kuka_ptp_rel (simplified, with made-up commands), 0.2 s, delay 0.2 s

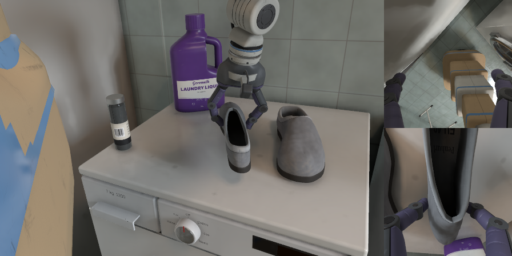R joints 77 70 -90 86 -63 -5 37, 418 -499 82, 25 4 -97, 37 92 13, 41, tips 0 -35 146, 0 23 145. L joints 115 13 -118 84 -70 26 -110, 441 172 216, 0 0 -100, 0 -100 0, 126, tips 0 75 146, 0 -74 147. Torso joints 560. Camera -128 -239 362, 86 -26 -43, -32 -95 -6

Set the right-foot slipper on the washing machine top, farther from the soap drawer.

R: PTP_REL {A1 -2.64, A2 0.31, A3 -0.98, A4 -1.56, A5 3.51, A6 1.25, A7 -4.40}
R: GRIP(24.0)
L: PTP_REL {A1 -0.01, A2 0.00, A3 -0.02, A4 -0.05, A5 0.01, A6 0.02, A7 -0.05}
